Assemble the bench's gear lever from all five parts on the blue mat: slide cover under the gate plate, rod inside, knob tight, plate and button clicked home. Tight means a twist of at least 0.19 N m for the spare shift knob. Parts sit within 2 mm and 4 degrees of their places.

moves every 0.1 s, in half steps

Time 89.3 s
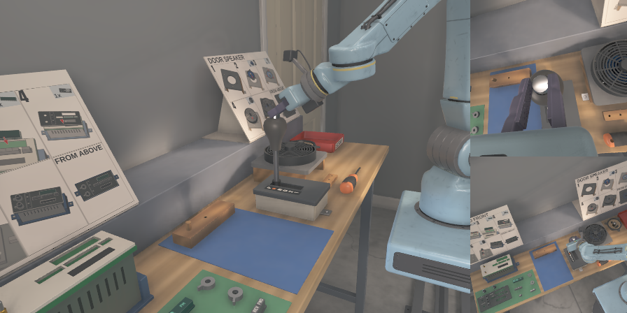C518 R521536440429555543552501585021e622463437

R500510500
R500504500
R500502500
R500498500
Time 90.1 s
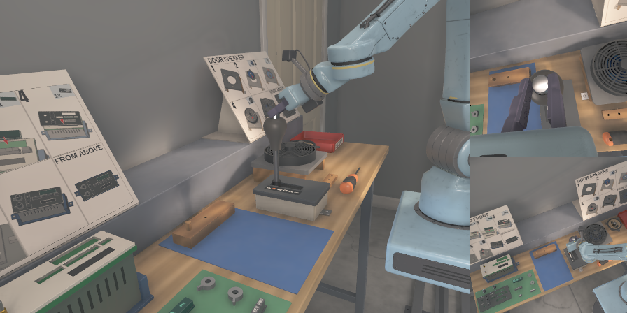C518 R520536440430556543552500585021e622463437

hold
hold
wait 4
R500494500500502500517
hold
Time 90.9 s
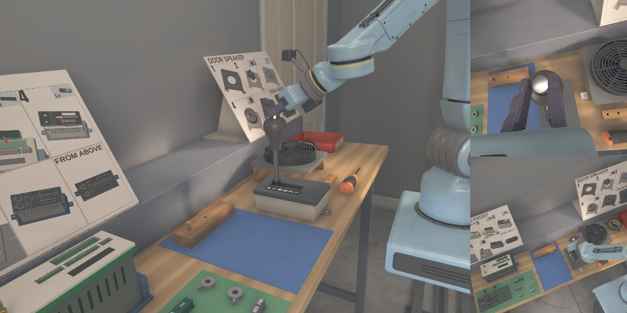C518 R520535440430557544553500585026e622463437

R500496500500500502500
hold
hold
hold
R504496496
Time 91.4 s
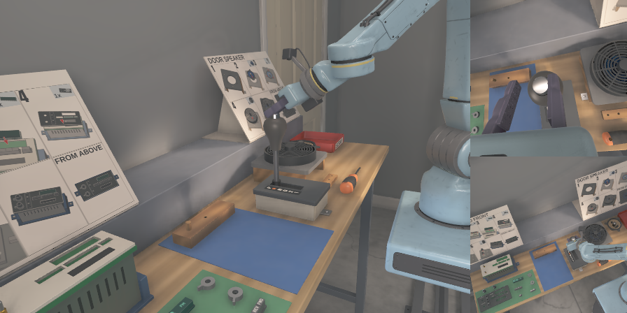C518 R520535440430556543552500585039e623463437

R510486494
R520470491
R535450486
R541440482
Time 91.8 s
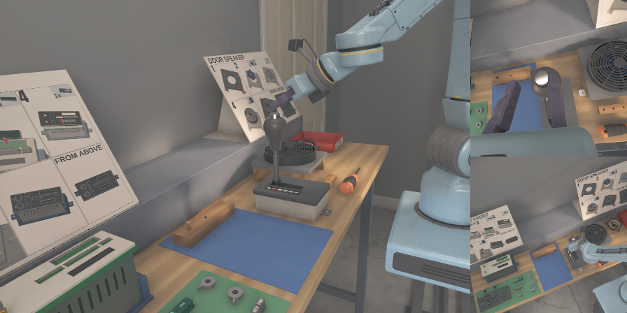C518 R525529438429556543552500585039e630463438

R539442484
R531454487
R520470491
R510484494
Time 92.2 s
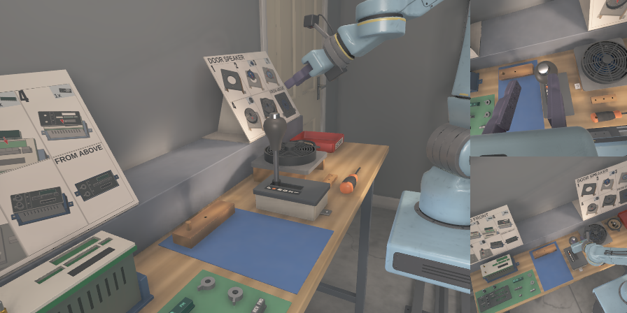C518 R532518435429556543552500585039e640463440

R502494498
hold
hold
hold
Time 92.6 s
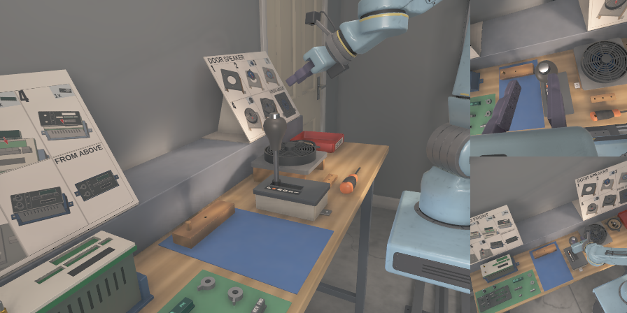C518 R532517435429556543552500585039e640463440

hold
hold
hold
hold
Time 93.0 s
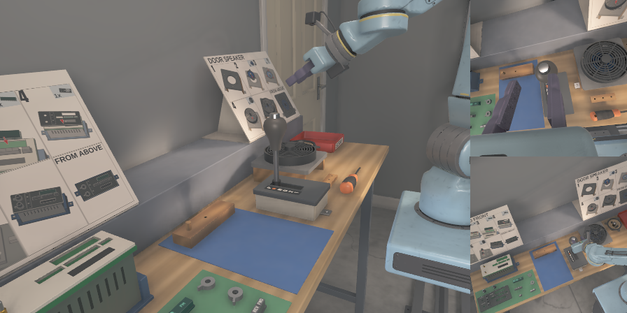C518 R532518435429556543552500585039e640463440

hold
hold
hold
hold
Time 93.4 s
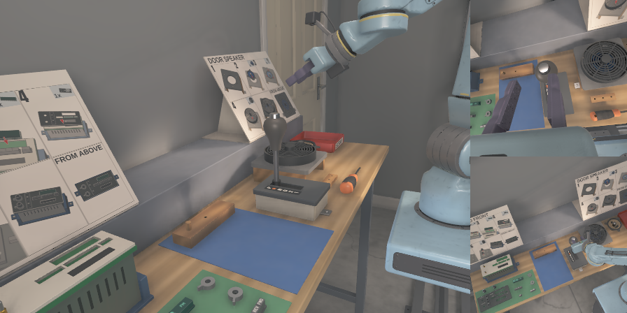C518 R532518435429556543552500585039e640463440

done
